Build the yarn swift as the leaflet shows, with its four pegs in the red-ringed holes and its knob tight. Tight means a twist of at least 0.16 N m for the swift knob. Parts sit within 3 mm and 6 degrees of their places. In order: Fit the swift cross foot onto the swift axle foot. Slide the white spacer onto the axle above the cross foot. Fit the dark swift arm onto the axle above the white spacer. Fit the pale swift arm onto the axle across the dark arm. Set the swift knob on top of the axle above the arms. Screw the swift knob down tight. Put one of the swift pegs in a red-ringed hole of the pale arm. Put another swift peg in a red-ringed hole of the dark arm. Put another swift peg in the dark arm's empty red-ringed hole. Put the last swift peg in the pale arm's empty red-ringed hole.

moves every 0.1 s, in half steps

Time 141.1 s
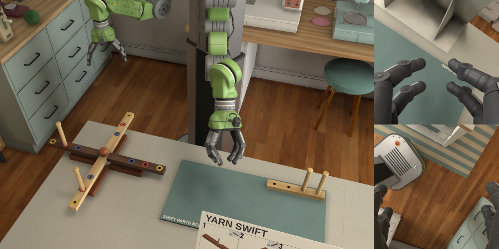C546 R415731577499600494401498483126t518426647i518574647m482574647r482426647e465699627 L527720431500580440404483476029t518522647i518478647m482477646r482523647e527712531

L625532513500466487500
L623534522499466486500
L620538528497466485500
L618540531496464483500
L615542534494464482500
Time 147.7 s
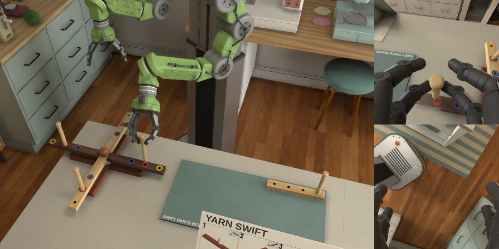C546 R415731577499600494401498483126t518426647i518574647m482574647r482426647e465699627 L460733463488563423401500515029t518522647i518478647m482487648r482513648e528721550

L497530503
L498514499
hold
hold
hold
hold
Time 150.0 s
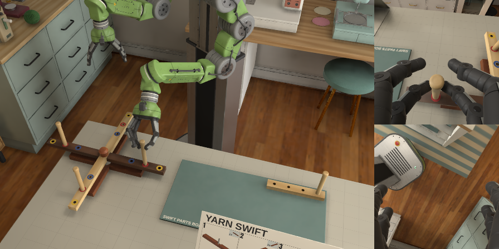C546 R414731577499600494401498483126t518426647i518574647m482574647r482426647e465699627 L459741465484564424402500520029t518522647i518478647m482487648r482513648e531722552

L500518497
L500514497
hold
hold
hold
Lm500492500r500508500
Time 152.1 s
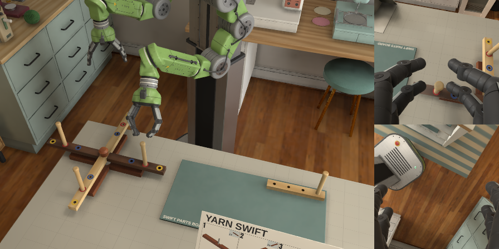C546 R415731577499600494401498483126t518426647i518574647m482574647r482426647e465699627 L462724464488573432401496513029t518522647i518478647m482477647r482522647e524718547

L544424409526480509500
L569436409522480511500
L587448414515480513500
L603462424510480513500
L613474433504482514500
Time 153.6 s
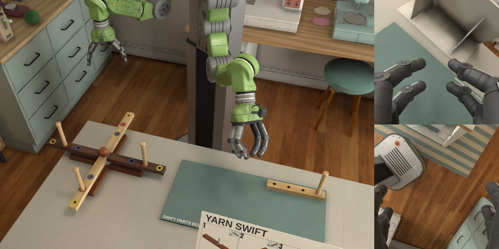C546 R415731577499600494401498483126t518426647i518574647m482574647r482426647e465699627 L545716434508575434410477464029t518522647i518478647m482477647r482522647e529715535

L618546518497470482500
L617550522498468480500
L614550525500466479500
L614550525501468477500
L616552524500470479500
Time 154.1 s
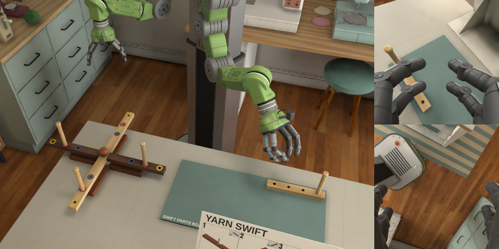C546 R414731577499600494401498483126t518426647i518574647m482574647r482426647e465699627 L579729442540569440421492439029t518522647i518478647m482477647r482522647e529720542

L615554521498472480500
L609554516500474484500
L601550507500478487500
L578546497501486490500
L553540490499492494500
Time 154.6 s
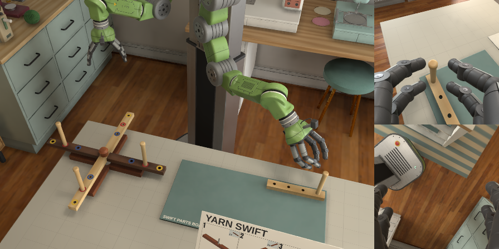C546 R415731577499600494401498483126t518426647i518574647m482574647r482426647e465699627 L604741445557564448433499426029t518522647i518478647m482477647r482522647e532723540

L526524491
L508510494
L498504496501500498500
hold
hold
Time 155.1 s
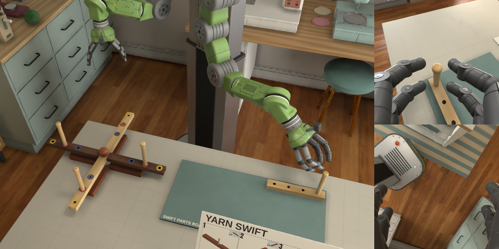C546 R414731577499600494401498483126t518426647i518574647m482574647r482426647e465699627 L607742445558563448433500425029t518522647i518478647m482477647r482522647e532723539

L510518485
L521532475
L524538471
L523536472
L518530479
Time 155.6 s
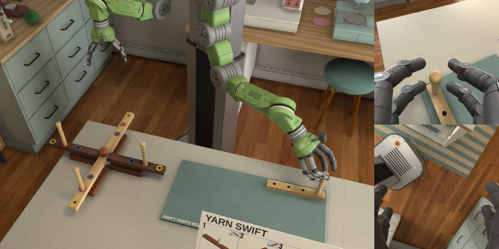C546 R415731577499600494401498483126t518426647i518574647m482574647r482426647e465699627 L612749439558563449434500425029t518522647i518478647m482477647r482522647e535723535

L513520485
L508512491
hold
hold
hold
Lm500508501r500492501
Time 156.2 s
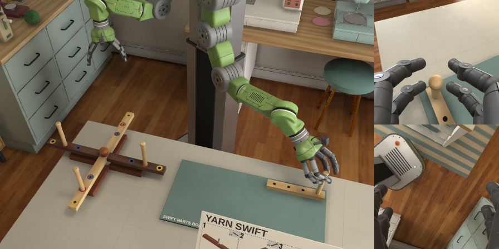C546 R414731577499600494401498483126t518426647i518574647m482574647r482426647e465699627 L613751438558563449433500425029t518522647i518478647m482477647r482522647e536723533

hold
Lm500509500r500491500
Lm500508499r500492499
hold
Lm500508498r500492498
Lm500512496r500489497
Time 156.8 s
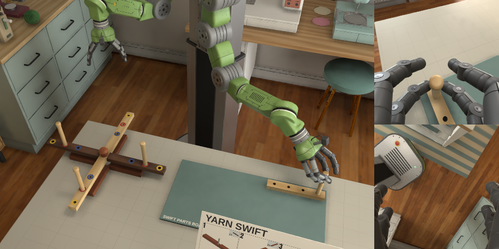C546 R414731577499600494401498483126t518426647i518574647m482574647r482426647e465699627 L613751438558563449433500425029t518522647i518478647m482486648r482513648e536723533

Lm500515494r500486495
Lr500485494
Lm500515494
hold
hold
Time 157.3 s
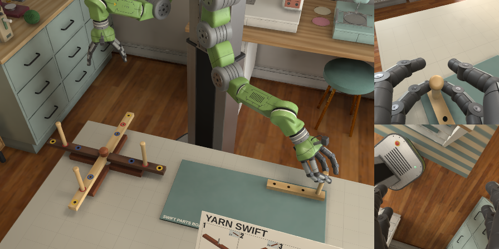C546 R415731577499600494401498483126t518426647i518574647m482574647r482426647e465699627 L613751438558563449433500425029t518522647i518478647m482487648r482513648e536723533

L498480496
L495458496
L479450488
L457460480502500501500
L425466468502502501500
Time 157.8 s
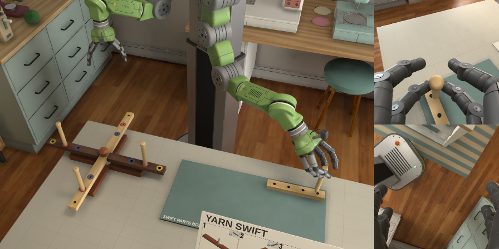C546 R415731577499600494401498483126t518426647i518574647m482574647r482426647e465699627 L609742437558564449433500425029t518522647i518478647m482487648r482513648e536722532

L400470463
L383476462500504500500
L376478464500506500500
L371482468500508500500
L373484472500510500500
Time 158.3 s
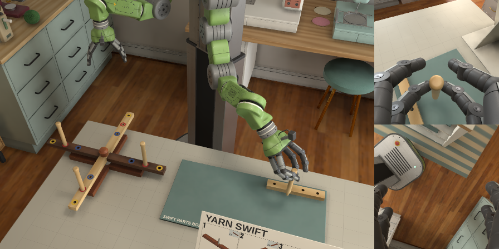C546 R414731577499600494401498483126t518426647i518574647m482574647r482426647e465699627 L579735428556563446430500428029t518522647i518478647m482487648r482513648e530721532

L370486477502512501500
L369484482502514501500
L368484486499514502500
L369486492499516502500
L369488497502518501500
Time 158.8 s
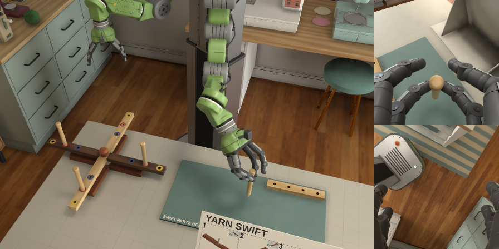C546 R415731577499600494401498483126t518426647i518574647m482574647r482426647e465699627 L549730425550563441424500435029t518522647i518478647m482487648r482513648e524719531

L368488502502520501500
L370490509502522501500
L372490513500522500500
L370492519500524500500
L371494523502526501500
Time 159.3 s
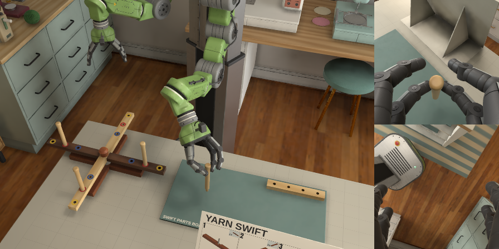C546 R414731577499600494401498483126t518426647i518574647m482574647r482426647e466699627 L511726428538563432412500452029t518522647i518478647m482487648r482513648e518718532

L372496531502528501500
L375498537500530500500
L378502544502532501500
L381504549502534501500
L386504556502534501500
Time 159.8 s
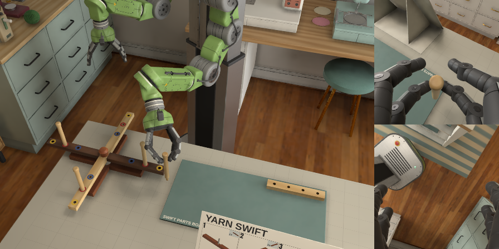C546 R414731577499600494401498483126t518426647i518574647m482574647r482426647e466699627 L479725438519563425403500476029t518522647i518478647m482487648r482513648e514718535

L389506564500536500500
L396508572502538501500
L404510581502540501500
L411510590502542501500
L419512597500542500500
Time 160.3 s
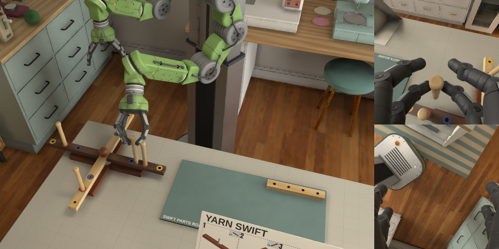C546 R414731577499600494401498483126t518426647i518574647m482574647r482426647e466699627 L452726459493563423400500509029t518522647i518478647m482487648r482513648e515719542

L430512606502542501500
L440512609502542501500
L451512615502542501500
L461512618502540501500
L470514623500540500500
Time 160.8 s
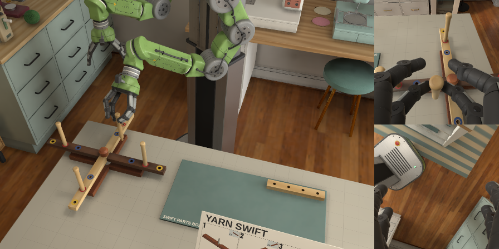C546 R414731577499600494401498483126t518426647i518574647m482574647r482426647e465699627 L436728488467563430410500543029t518522647i518478647m482487648r482513648e525720548

L478518623500538500500
L487524612503534500500
L494528594503528500500
L498534561502520501500
L500538531500512500500
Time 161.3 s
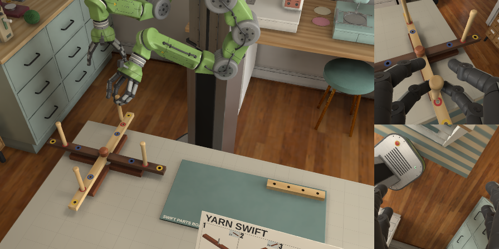C546 R415731577499600494401498483126t518426647i518574647m482574647r482426647e465699627 L432733516450563441424500565029t518522647i518478647m482487648r482513648e536721549

L499526507
hold
hold
hold
L501506496503500500500
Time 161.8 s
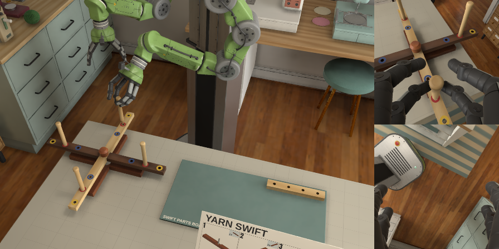C546 R414731577499600494401498483126t518426647i518574647m482574647r482426647e465699627 L432736517449563442425500566029t518522647i518478647m482487648r482513648e537721549

L498510496
L498514496
L498516496
L499516494
L499514494
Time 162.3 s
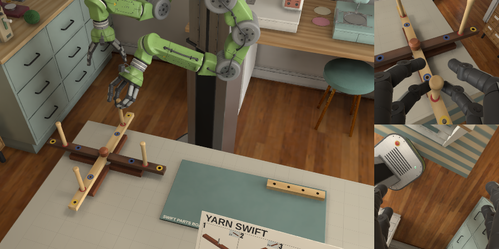C546 R414731577499600494401498483126t518426647i518574647m482574647r482426647e465699627 L432739517449564443425499566029t518522647i518478647m482487648r482513648e538721549

hold
L500504497
hold
hold
L500510497
L500516497
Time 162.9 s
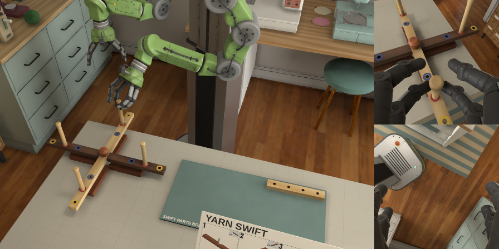C546 R414731577499600494401498483126t518426647i518574647m482574647r482426647e465699627 L432741517449564443425499566029t518522647i518478647m482487648r482513648e538721549

L500520497
L501516496
L501512496
hold
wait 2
Lm500492500r500508500
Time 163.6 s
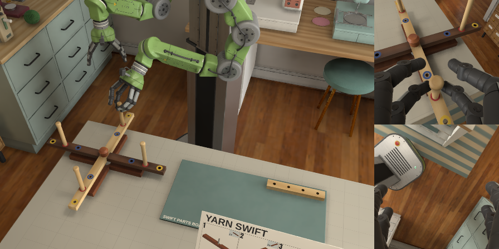C546 R415731577499600494401498483126t518426647i518574647m482574647r482426647e465699627 L432743517449564443425499566029t518522647i518478647m482487648r482513648e539722549

Lm500493499r500507499
hold
Lm500492499r500508499
Lm500495500r500505500
Lm500497500r500503500
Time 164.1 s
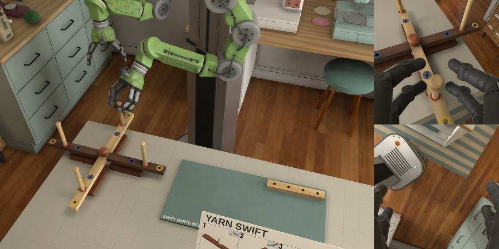C546 R414731577499600494401498483126t518426647i518574647m482574647r482426647e465699627 L432743517449564443425499566029t518522647i518478647m482477647r482522647e539722549

hold
hold
hold
hold
L501500498m500501500
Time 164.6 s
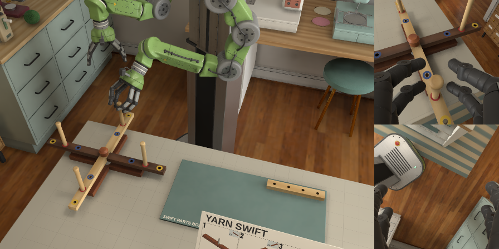C546 R414731577499600494401498483126t518426647i518574647m482574647r482426647e465699627 L432743517449564443425499566029t518522647i518478647m482477647r482523647e539722549

L509486508t500506500i500494500m500495500r500505500
L519470518t500511500i500489500m500489500r500511500
L523456519t500515500i500485500m500485500r500515500
L521444510503502500500
L515424497506502499500
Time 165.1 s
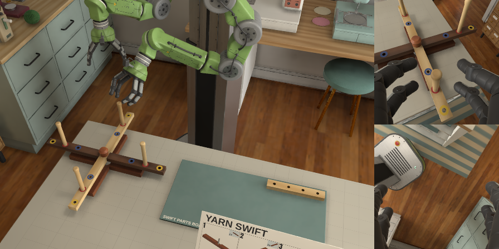C546 R415731577499600494401498483126t518426647i518574647m482574647r482426647e465699627 L436734521448564443426499567056t518536647i518465647m482464647r482535647e541720548

L509406489
L507398485i500499500
L507402488498498499500
L506420492496498499500
L505442494496498499500e469486500
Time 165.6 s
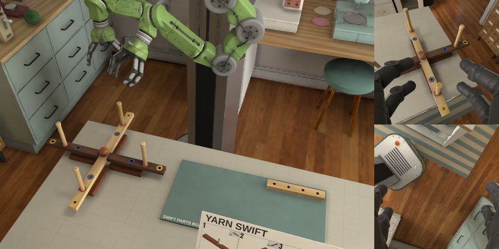C546 R414731577499600494401498483126t518426647i518574647m482574647r482426647e465699627 L438709520448564444426498567060t518538647i518462647m482462647r482538647e533715549

L504472495
L501492496
hold
hold
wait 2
L498504493
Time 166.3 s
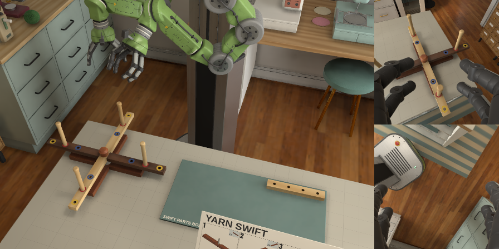C546 R414731577499600494401498483126t518426647i518574647m482574647r482426647e465699627 L439705520449564443425499566060t518538647i518462647m482462647r482538647e531714549

hold
hold
hold
hold
hold
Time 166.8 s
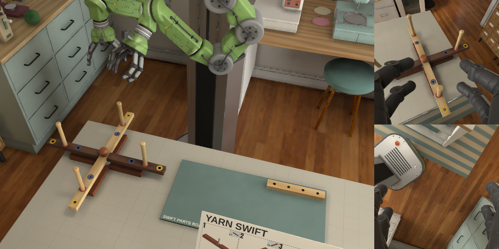C546 R414731577499600494401498483126t518426647i518574647m482574647r482426647e465699627 L439706520449564443425499566060t518538647i518462647m482462647r482538647e531714549

hold
hold
hold
hold
hold
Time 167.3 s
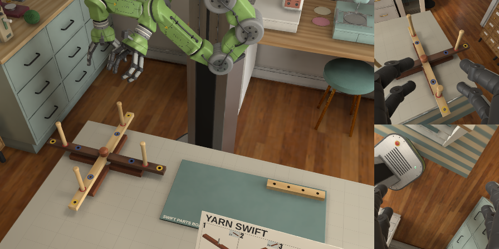C546 R414731577499600494401498483126t518426647i518574647m482574647r482426647e465699627 L439705520449564443425499566060t518538647i518462647m482462647r482538647e531714549

done
